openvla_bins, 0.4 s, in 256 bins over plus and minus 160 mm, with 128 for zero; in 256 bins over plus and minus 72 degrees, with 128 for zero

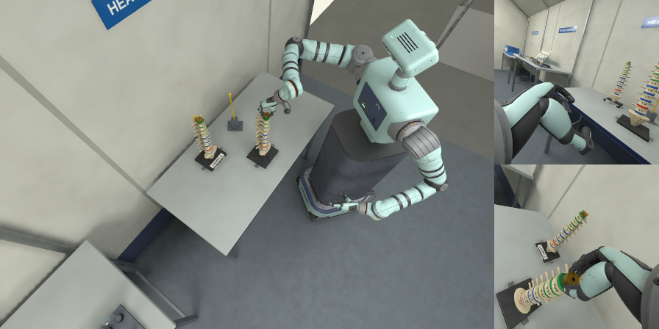R 93 -238 1199, 3 46 89, -97 -20 14, 20, tips 12 22 104, 20 53 106, 5 55 105. L 425 159 1235, -55 -46 70, 83 -39 40, 34, tips 13 -7 93, 13 -72 93, 5 -37 62. Base. Camera 2056, -4 -46 -89

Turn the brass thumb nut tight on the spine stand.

129 130 128 126 113 97 79 127 119 130 128 134 129 128 135 130 128 128 128 128 128 128 109 128 128 128 128 128 128 128 128 128 128 128 128
